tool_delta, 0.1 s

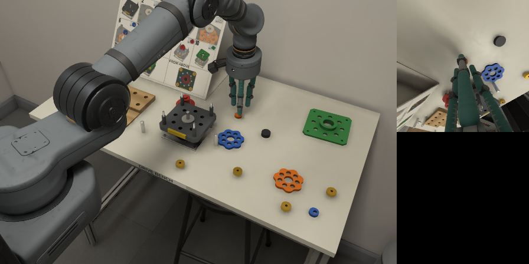R 134 735 901, 4 100 6, 78 1 -63, 36. Base. Camera 781, 0 69 73, 100 0 0

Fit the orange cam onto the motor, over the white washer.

R496499501498493515500
